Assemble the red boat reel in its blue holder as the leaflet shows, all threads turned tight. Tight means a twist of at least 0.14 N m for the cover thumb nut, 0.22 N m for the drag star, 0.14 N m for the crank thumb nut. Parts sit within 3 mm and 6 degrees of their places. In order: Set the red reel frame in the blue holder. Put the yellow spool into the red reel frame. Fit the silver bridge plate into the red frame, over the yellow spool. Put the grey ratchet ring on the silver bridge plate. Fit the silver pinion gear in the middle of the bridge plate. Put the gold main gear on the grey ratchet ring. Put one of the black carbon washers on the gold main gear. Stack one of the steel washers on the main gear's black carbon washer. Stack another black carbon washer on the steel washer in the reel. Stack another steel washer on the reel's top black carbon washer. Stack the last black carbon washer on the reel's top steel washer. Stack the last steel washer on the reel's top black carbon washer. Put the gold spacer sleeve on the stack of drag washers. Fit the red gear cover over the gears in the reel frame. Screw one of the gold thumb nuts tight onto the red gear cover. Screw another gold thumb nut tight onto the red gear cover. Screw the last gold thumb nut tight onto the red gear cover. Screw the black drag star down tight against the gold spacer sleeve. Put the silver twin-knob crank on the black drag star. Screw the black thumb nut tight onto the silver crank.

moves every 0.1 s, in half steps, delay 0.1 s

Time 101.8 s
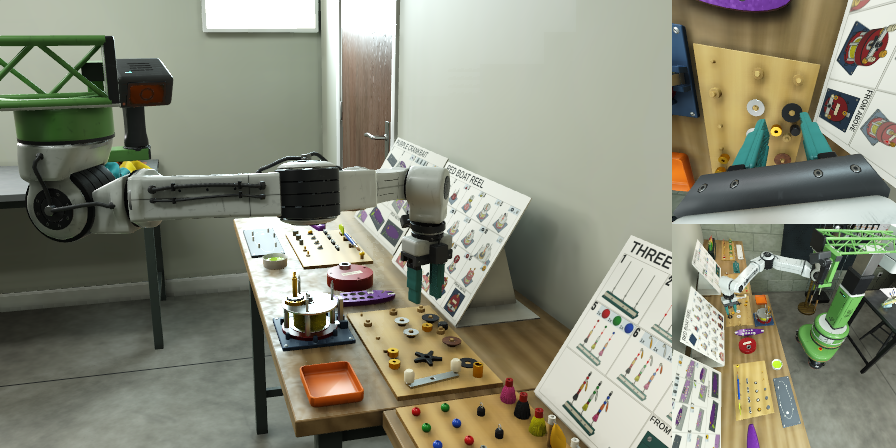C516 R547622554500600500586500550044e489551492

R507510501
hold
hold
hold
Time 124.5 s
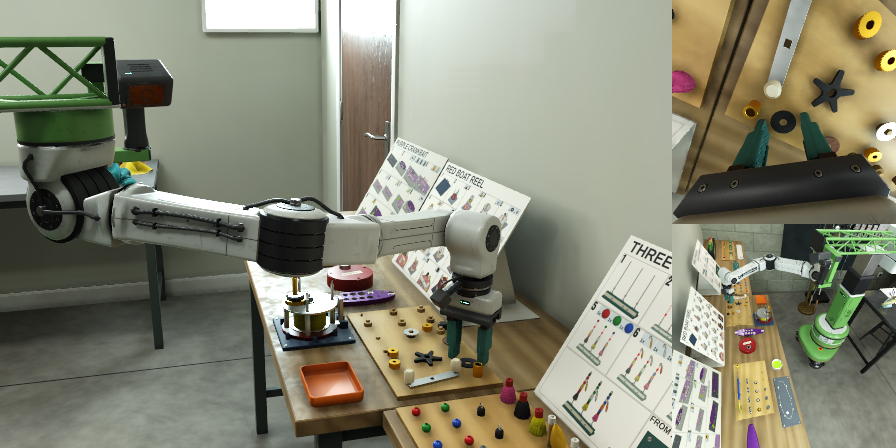C516 R559633510500600500420500559044e484562468

hold
hold
R500502500500500500460
R500502500500500500460
R500502500500500500460
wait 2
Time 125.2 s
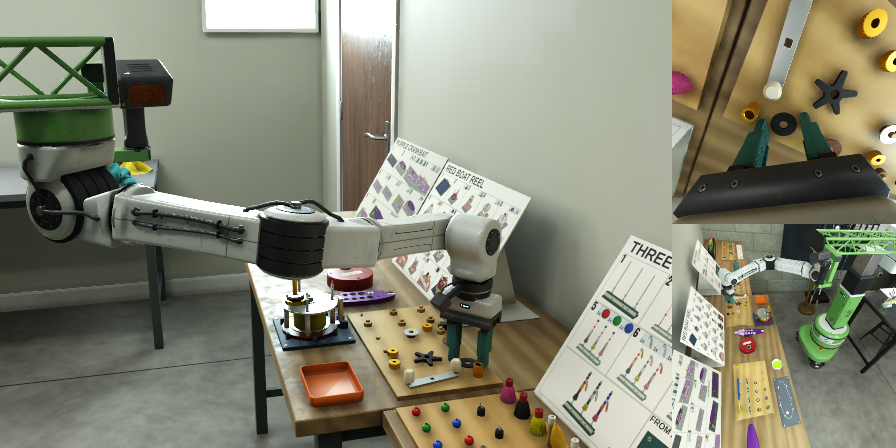C516 R559633510500600500420500559041e484562468

R499502501500500500463
hold
hold
R500488500
R500464500e497474494
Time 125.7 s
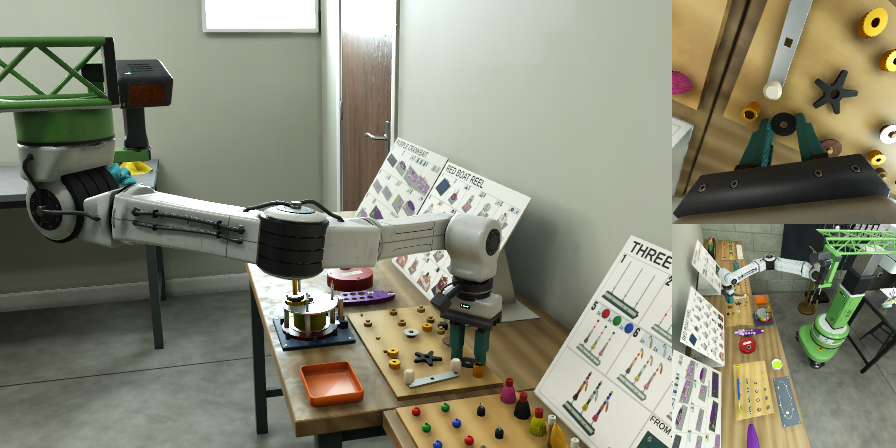C516 R559633510500600500420500559034e484562468

R489438503500502500500e496458483
R472424513500506500500
R444428525500512500500
R421428536500518500500
